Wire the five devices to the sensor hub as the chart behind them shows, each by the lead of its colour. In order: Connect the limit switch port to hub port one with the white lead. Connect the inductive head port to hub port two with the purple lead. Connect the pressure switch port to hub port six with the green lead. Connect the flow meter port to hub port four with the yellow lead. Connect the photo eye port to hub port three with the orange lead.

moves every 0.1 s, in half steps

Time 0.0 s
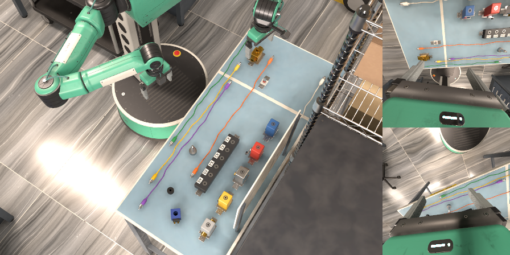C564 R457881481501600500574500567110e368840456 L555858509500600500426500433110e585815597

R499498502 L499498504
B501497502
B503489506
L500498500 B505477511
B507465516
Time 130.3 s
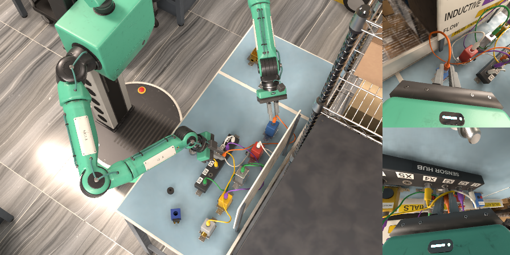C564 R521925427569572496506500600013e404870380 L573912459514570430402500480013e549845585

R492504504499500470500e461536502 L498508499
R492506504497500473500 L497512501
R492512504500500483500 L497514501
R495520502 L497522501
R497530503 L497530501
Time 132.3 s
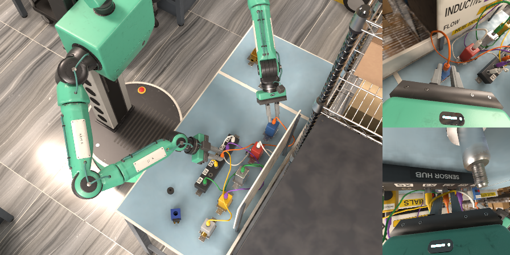C564 R520926427581558496505501600021e396878381 L573914459514570430402499480021e549847585

L497498501
hold
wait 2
R489494500 L496492509
R478486502500500500515e486490497 L495480519500500500515
R458470504e469478491 L491462535
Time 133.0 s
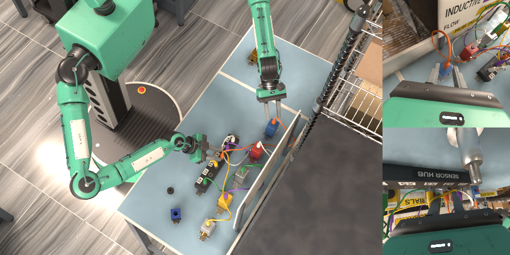C564 R517924427581558496505501600036e395877381 L573912462514570430402499480036e549845587

R439458503501502498523e454472487 L485448550499500497518
R423448505 L482438564
R413438504500500500508 L482428570500500500508
R415436504500500500500 L483426573
R421442505 L485430567
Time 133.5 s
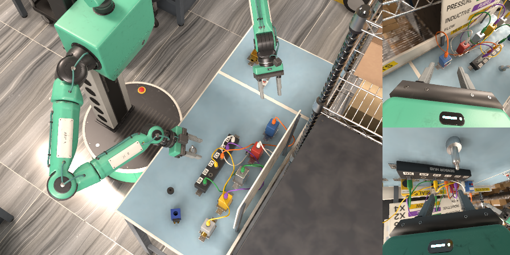C564 R496909428582558495506500600060e378868377 L569894479515570430402500480059e546838606

R440456505 L489446552
R461470502 L492466533
R483486500 L496484516
Le499494502
hold
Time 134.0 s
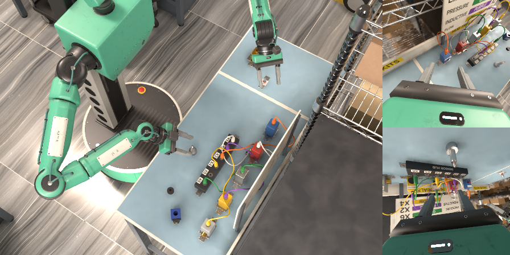C564 R489904429582558495506500600060e369864377 L568888485514570430402500480059e543835614

R497498501 L497498501
hold
hold
hold
hold
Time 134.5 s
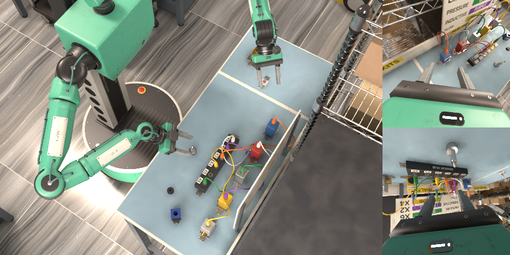C564 R489904429582558495506500600060e369863377 L568888486514570430402500480059e543835614

hold
hold
hold
hold
hold
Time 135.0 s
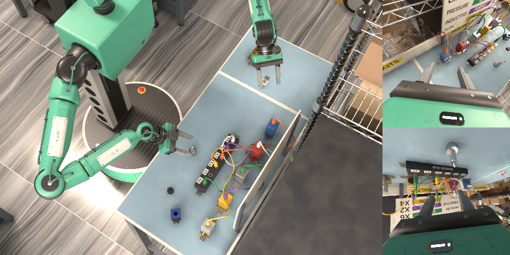C564 R489904429582558495506500600060e369863377 L568888486514570430402500480059e543835614

done
